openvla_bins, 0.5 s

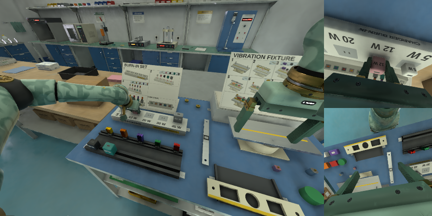R 257 59 270, 0 78 63, -96 -18 22, 110. L -163 19 668, 14 37 92, -96 -17 21, 35. Base. Camera 455, 0 -77 -63

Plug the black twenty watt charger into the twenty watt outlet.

128 128 128 128 128 128 255 127 127 124 128 128 128 130 128 128 128
